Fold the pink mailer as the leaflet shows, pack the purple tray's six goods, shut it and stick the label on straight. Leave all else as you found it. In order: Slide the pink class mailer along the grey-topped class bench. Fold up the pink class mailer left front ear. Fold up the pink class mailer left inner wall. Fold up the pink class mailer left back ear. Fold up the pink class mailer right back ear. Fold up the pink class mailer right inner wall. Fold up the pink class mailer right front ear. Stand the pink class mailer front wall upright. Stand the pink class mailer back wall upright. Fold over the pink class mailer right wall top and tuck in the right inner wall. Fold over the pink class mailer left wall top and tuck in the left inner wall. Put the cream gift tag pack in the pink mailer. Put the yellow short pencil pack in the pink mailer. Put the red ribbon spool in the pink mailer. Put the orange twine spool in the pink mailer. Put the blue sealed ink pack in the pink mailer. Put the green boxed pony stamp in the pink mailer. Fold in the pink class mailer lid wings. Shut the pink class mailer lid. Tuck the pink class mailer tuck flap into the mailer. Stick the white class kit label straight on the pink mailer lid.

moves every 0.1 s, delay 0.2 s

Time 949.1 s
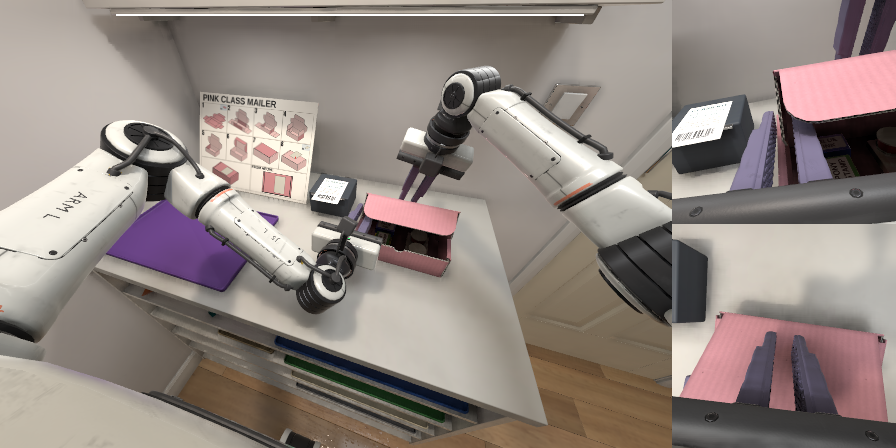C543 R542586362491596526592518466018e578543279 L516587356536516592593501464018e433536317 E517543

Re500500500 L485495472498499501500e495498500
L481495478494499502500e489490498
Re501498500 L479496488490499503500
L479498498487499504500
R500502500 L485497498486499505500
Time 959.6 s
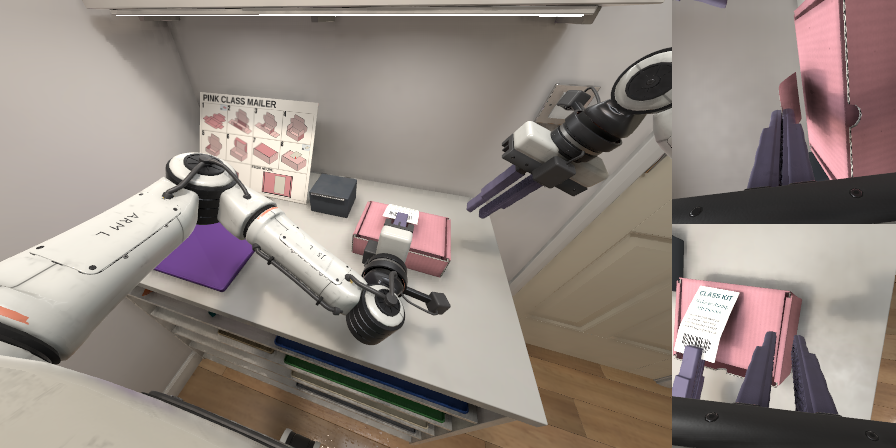C543 R571576341474592528588535468018e610549259 L537584343535517592494599484000e451547316 E517543

L500513498
L499505500
hold
L500500500
R498501502500501499512
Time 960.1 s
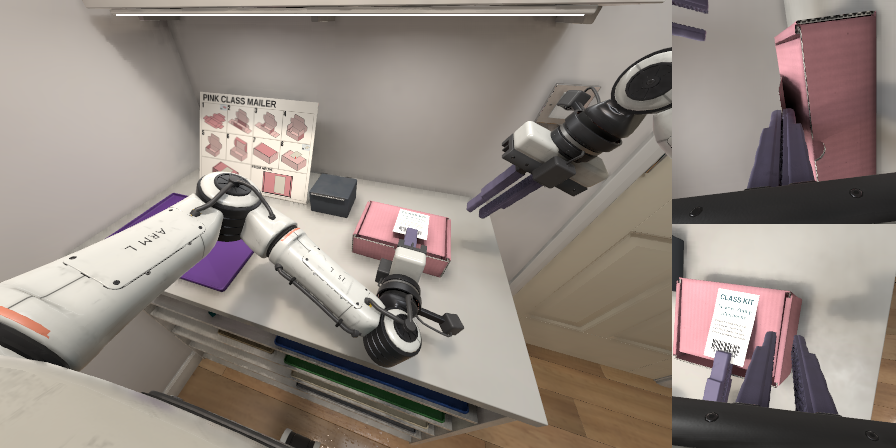C543 R571576341474592528588535468018e610549259 L541591340536517592494599484000e457553314 E517543

R487505512500501493500
R475510523501501488500
R470512528501502486500
R470511528501502485500
R470510528501502485500
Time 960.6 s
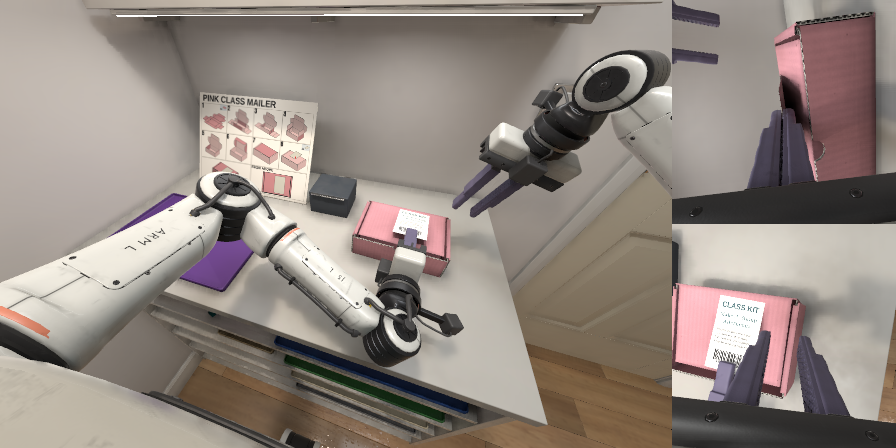C543 R566579346483594529591526467030e604547265 L541591340536517592494599484000e457553314 E517543

R471513526501502485500
R479523519501501489500e468497515
R488532512502500494500
R495529506501500497500
R498520502
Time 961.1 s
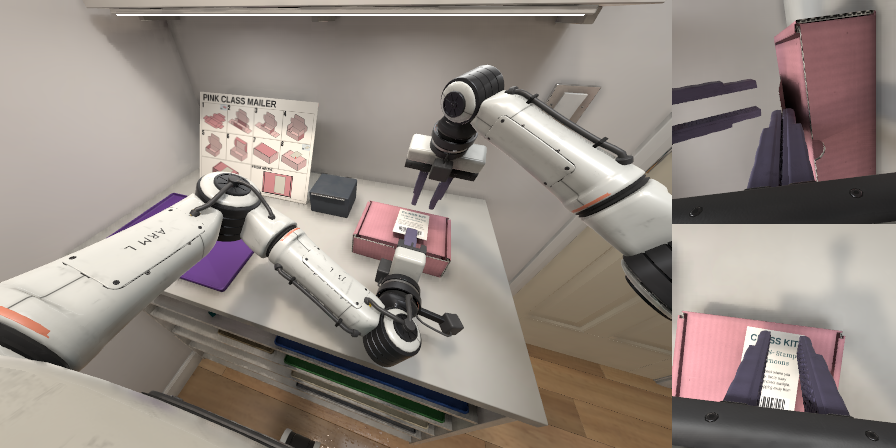C543 R551585359508595529593503464030e582543278 L541591340536517592494599484000e457553314 E517543

R500510500501500500500
hold
hold
L500500500500500500514
L500500500500500500509
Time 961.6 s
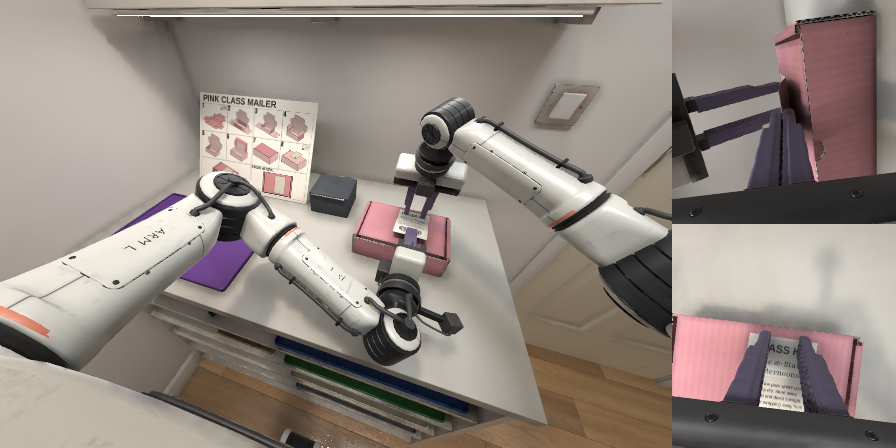C543 R549595361512594531593500464030e581547278 L541591340536517592494599484000e457553314 E517543

hold
hold
hold
hold
hold
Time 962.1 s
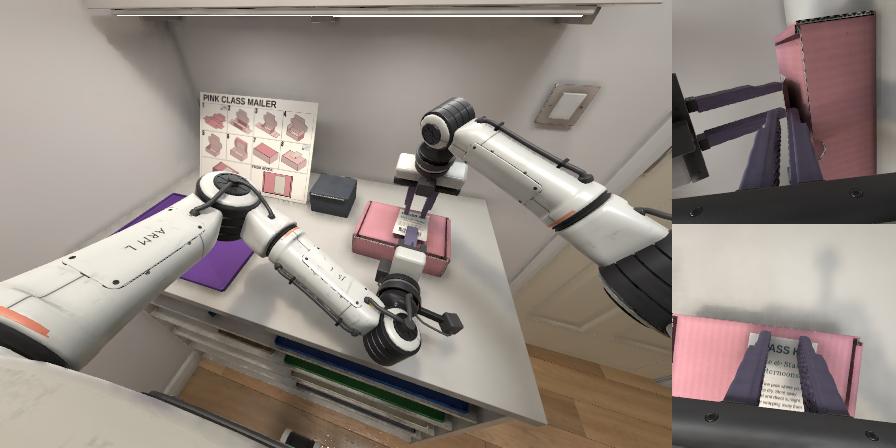C543 R549595361512594531593500464030e581547278 L541591340536517592494599484009e457552314 E517543

hold
hold
hold
L498500499
L487496492498500501500
R500505500 L475492489496500502500
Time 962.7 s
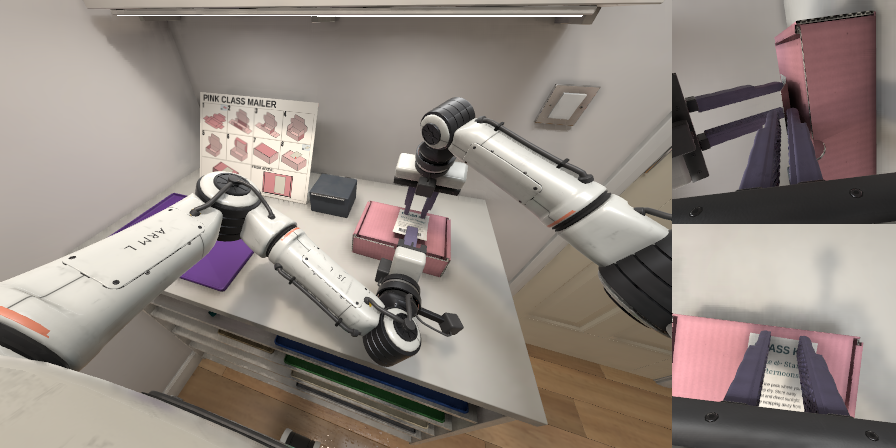C543 R549595361512594531593500464030e581547278 L541591340536517592494599484009e457553314 E517543

R500497500 L467489502494500502500e469484507
R499489497 L462488517492499503500e455477508
R494488484 L460487524492499503500e447474505
R489496471 L460487525492500503500
R492510478 L461487524491500504500
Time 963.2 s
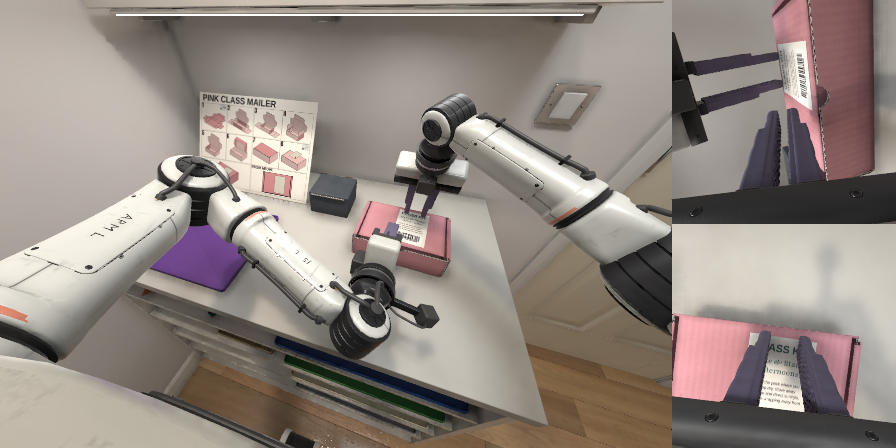C543 R549594361512594531593500464030e581545278 L529588339535525590491597477009e442546317 E517543

R497519492 L464488522492500503500
R500516498 L478493514495500502500
R500508500
R500509500
R500507500
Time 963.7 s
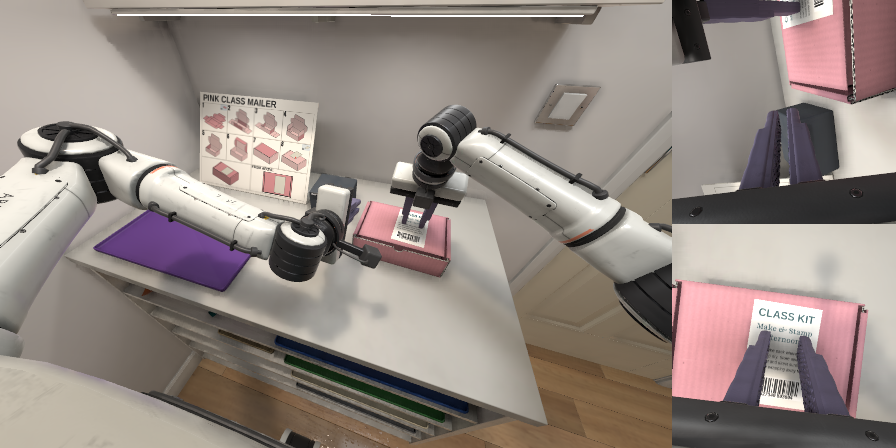C543 R546595353512594532593500464030e586550276 L508581352533541585485591462009e416535314 E517543

R500498499
R499489496
R494487484
R489495472e510502495
R492510479e508507495
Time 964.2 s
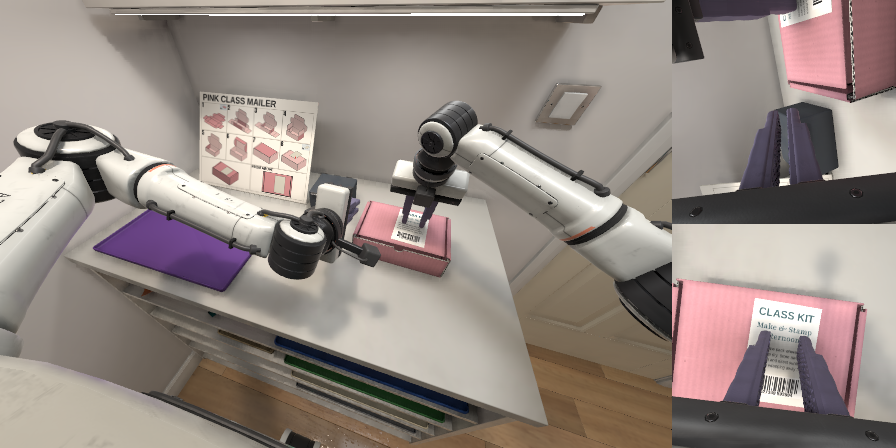C543 R545593351512595531593500464030e585548276 L508581351533541585485591462009e415535313 E517543

R497520492e504510496
R499516498
R499508500
R499509500 L500501501
hold
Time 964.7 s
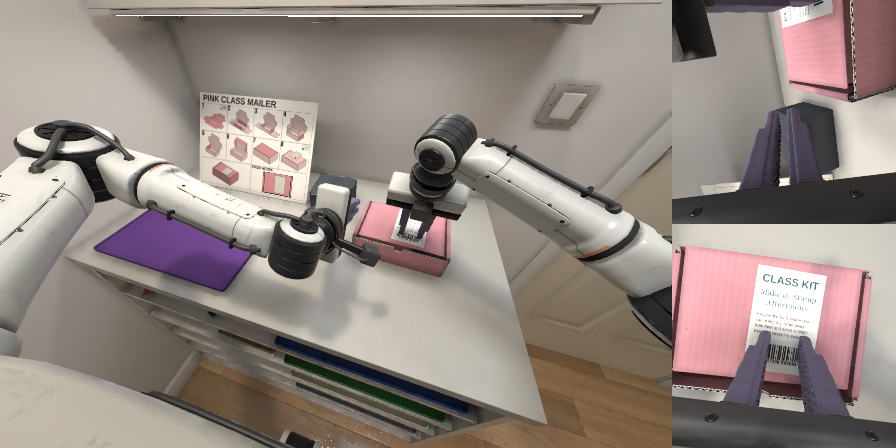C543 R542596344512594532593500464030e589551274 L508580352533541585485591462009e416535314 E517543

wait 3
L500501502
L500502503
hold
L500501501
hold
R499507500499500500540 L499499503500500500540
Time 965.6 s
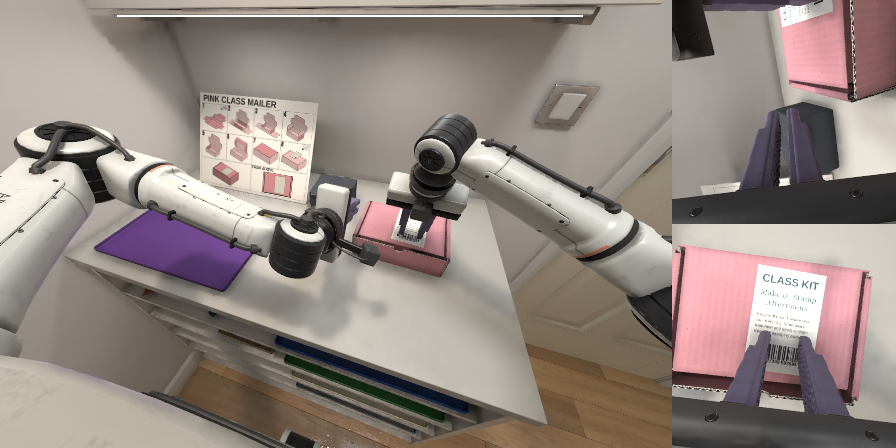C543 R542596344512594532593500464030e589551274 L508581352533541585485591462009e415535314 E517543

R499496500 L493494513497500501540
R501482499 L487489523495500502540e480483492
R507465498499500501500 L484486527494500502540
R516459495e512474497 L485487525494500502540
R530470490498500501500e523475490 L491492515496500501521
R542482486e533481481 L497497505
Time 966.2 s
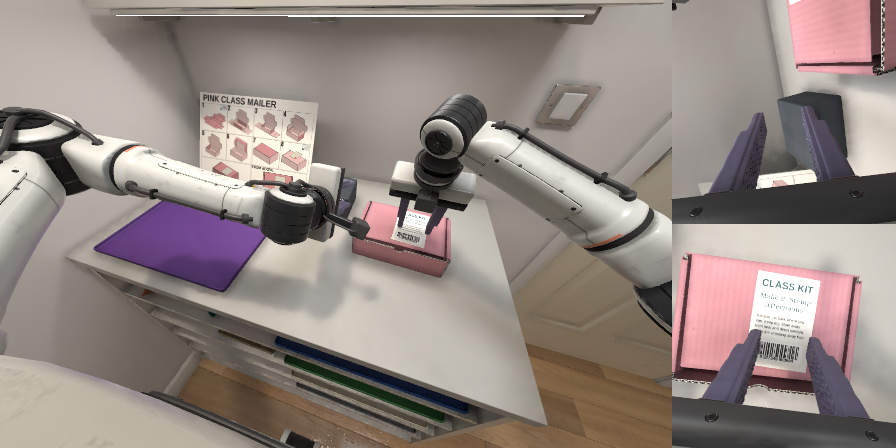C543 R544588343511595530593500464061e589547275 L503577360532547583483588457049e408530310 E517543

R548488484498500501500e536484477
R548490484497500501500e532489475
R547490484496500501500
R544490485
R528495491498500500500
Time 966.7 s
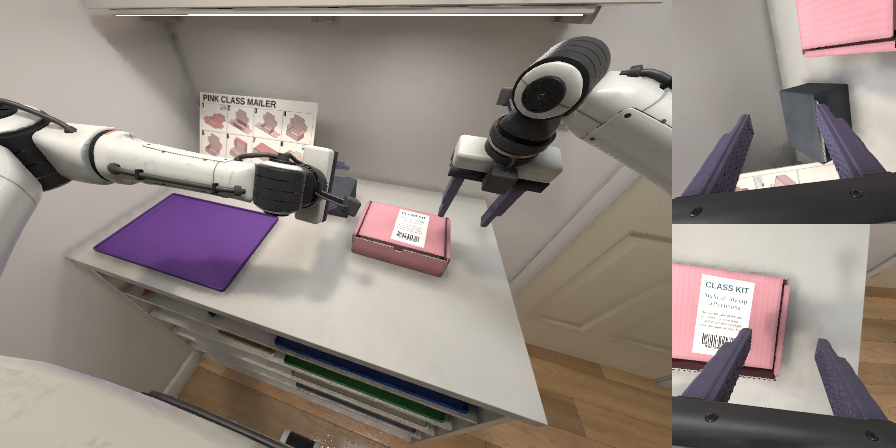C543 R566576336510596527593501464070e606537264 L501575364532550581482587453070e405528309 E517543

R509498497
hold
hold
hold
hold
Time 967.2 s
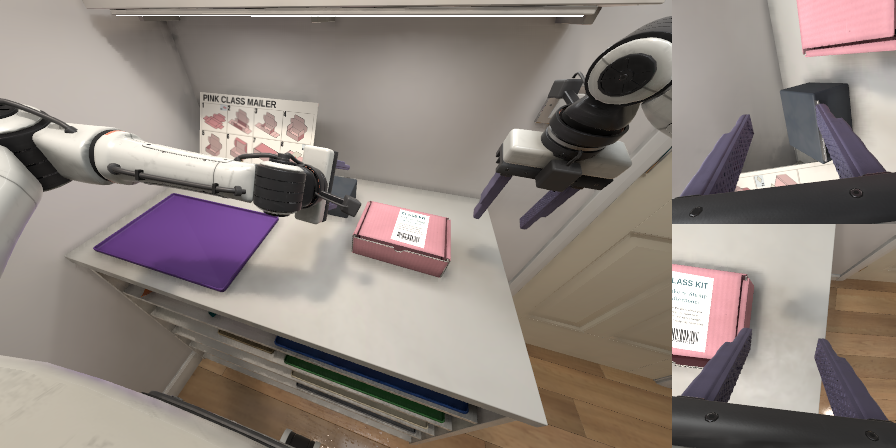C543 R578574332509597524593500464070e612536258 L501575364532550581482587453070e406528309 E517543

L500500499
hold
hold
hold
hold
hold
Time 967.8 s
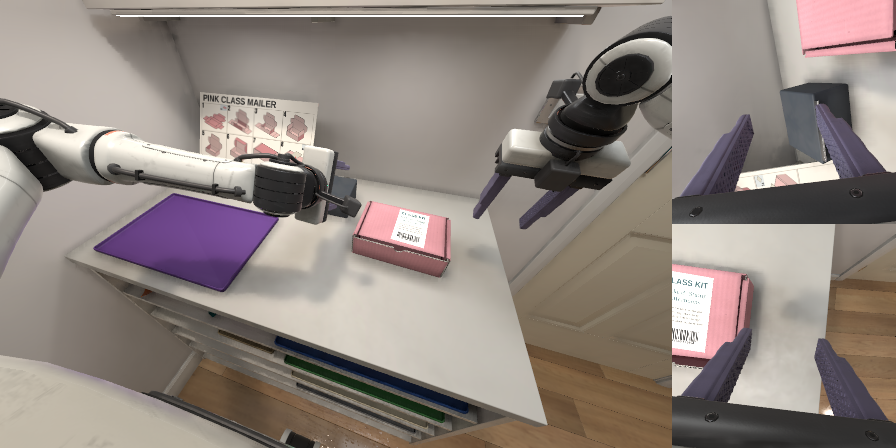C543 R578574332509597524593500464070e612536258 L501575364531550581482587453070e405528309 E517543

hold
hold
hold
hold
hold
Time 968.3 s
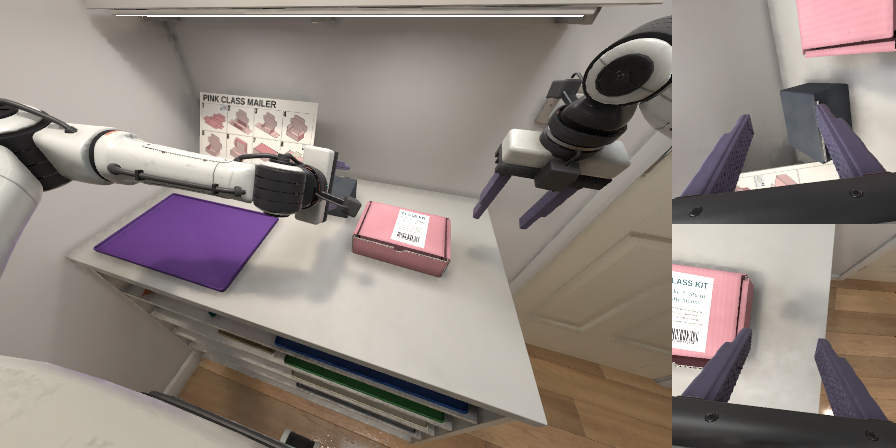C543 R578574332509597524593500464070e612536258 L501575364531550581482587453070e405528309 E517543

done
